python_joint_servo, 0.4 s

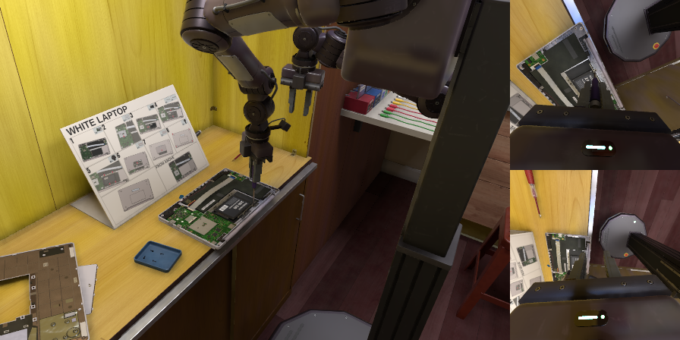R joints -21 5 -12 132 -1 -110 94, 323 -173 1047, 0 -1 -100, -99 -16 0, 32. L joints 74 -2 -126 78 -52 -9 -133, 370 -23 880, 0 1 -100, -83 56 0, 15. Torso joints 936. Base. Camera -99 800 1501, 42 -73 -54, -85 -52 5
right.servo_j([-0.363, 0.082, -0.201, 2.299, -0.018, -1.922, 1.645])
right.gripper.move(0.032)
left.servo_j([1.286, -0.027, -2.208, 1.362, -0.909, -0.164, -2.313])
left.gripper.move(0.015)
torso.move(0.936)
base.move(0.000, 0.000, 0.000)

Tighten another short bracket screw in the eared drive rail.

right.servo_j([-0.364, 0.083, -0.201, 2.300, -0.018, -1.921, 1.645])
left.servo_j([1.162, 0.062, -2.020, 1.340, -1.022, -0.293, -1.673])
left.gripper.move(0.000)
